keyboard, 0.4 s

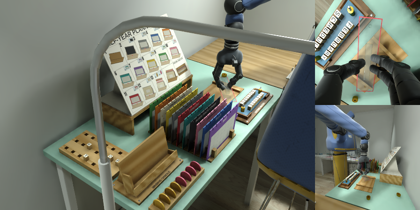R 309 771 1319, -1 100 -1, -100 -1 -4, 10, tips 0 -17 176, 15 16 177, -15 16 178. Base. Camera 856, 0 56 83, 100 0 0

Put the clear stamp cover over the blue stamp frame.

> a14 r11 s21 q37 x10
